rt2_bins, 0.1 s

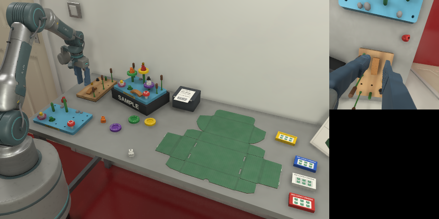R 611 175 101, 0 3 -100, 7 100 3, 35. Base. Camera -438 -874 901, 73 37 -57, 45 -89 -1

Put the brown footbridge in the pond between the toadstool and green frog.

0 137 126 127 128 128 133 155 128 128 128
